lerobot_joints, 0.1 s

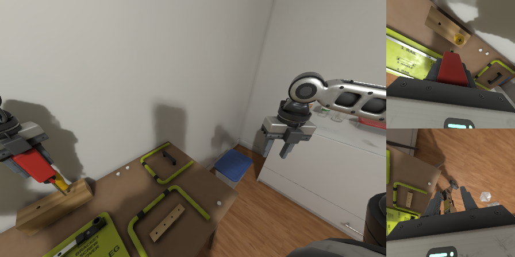R joints 66 101 -57 128 100 -94 59, 279 -400 266, 0 0 -100, -52 -85 0, 46. L joints 88 40 -77 72 -95 101 -109, 543 265 259, 0 0 -100, 63 -78 0, 42. Torso joints 467. Base. Head -25 34. Camera 120 -38 559, 75 -36 -55, -43 -90 0
{"right_j1.pos": 66.3, "right_j2.pos": 101.5, "right_j3.pos": -57.2, "right_j4.pos": 127.5, "right_j5.pos": 99.6, "right_j6.pos": -94.4, "right_j7.pos": 59.2, "right_grip.pos": 42, "left_j1.pos": 88.0, "left_j2.pos": 39.7, "left_j3.pos": -77.2, "left_j4.pos": 72.0, "left_j5.pos": -94.9, "left_j6.pos": 100.5, "left_j7.pos": -109.2, "left_grip.pos": 38, "t1.pos": 466.9, "forward.pos": 0.0, "left.pos": 0.0, "turn_left.pos": 0.0, "pan.pos": -25.5, "tilt.pos": 33.6}

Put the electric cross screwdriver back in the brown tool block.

{"right_j1.pos": 66.3, "right_j2.pos": 101.6, "right_j3.pos": -57.2, "right_j4.pos": 127.6, "right_j5.pos": 99.6, "right_j6.pos": -94.4, "right_j7.pos": 59.2, "right_grip.pos": 42, "left_j1.pos": 89.1, "left_j2.pos": 42.4, "left_j3.pos": -77.7, "left_j4.pos": 64.5, "left_j5.pos": -96.1, "left_j6.pos": 100.3, "left_j7.pos": -128.7, "left_grip.pos": 1, "t1.pos": 467.0, "forward.pos": -0.1, "left.pos": 0.0, "turn_left.pos": 0.0, "pan.pos": -25.5, "tilt.pos": 33.6}
